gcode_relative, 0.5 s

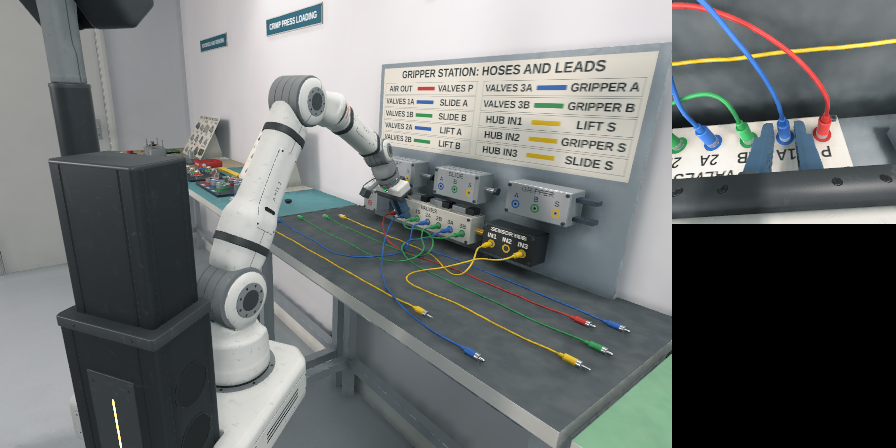R 688 -207 69, 42 -30 -86, 58 81 0, 21. Base. Camera -528 -422 408, 90 32 -30, 34 -94 2

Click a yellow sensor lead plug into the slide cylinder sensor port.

G91 G1 X-66.7 Y-2.6 Z34.7 A0.2 B0.5 C-6.4 S20.8
